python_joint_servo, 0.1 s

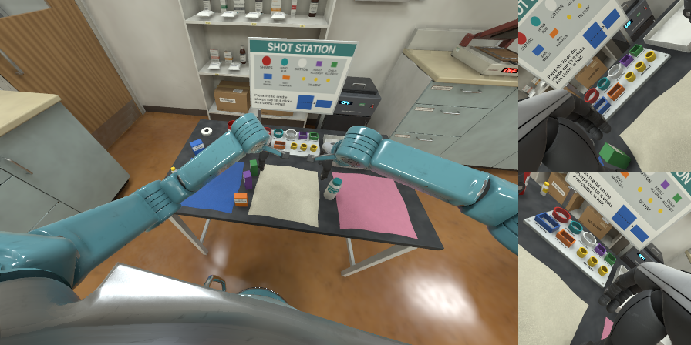R joints 74 32 -81 103 37 -78 72, 533 -108 167, 0 0 -100, 100 2 0, 52, tips 15 14 124, 21 80 125, 4 80 125. L joints 46 15 -44 103 13 -95 46, 529 91 166, 0 0 -100, -100 -2 0, 52, tips 15 -13 124, 21 -80 126, 4 -81 125. Torso joints 358. Base. Camera 125 17 608, 61 14 -78, 22 -98 0
right.servo_j([1.290, 0.557, -1.417, 1.798, 0.648, -1.368, 1.250])
right.gripper.move(0.052)
right.move_thumb(0.015, 0.014, 0.124)
right.move_index(0.021, 0.080, 0.125)
right.move_middle(0.004, 0.080, 0.125)
left.servo_j([0.794, 0.262, -0.768, 1.790, 0.221, -1.654, 0.809])
left.gripper.move(0.052)
left.move_thumb(0.015, -0.013, 0.124)
left.move_index(0.021, -0.080, 0.126)
left.move_middle(0.004, -0.081, 0.125)
torso.move(0.358)
base.move(0.000, 0.000, 0.000)

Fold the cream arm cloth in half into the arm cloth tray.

right.servo_j([1.243, 0.546, -1.469, 1.749, 0.585, -1.294, 1.281])
right.move_thumb(0.015, 0.013, 0.124)
right.move_index(0.021, 0.081, 0.125)
left.servo_j([0.739, 0.271, -0.793, 1.742, 0.182, -1.556, 0.824])
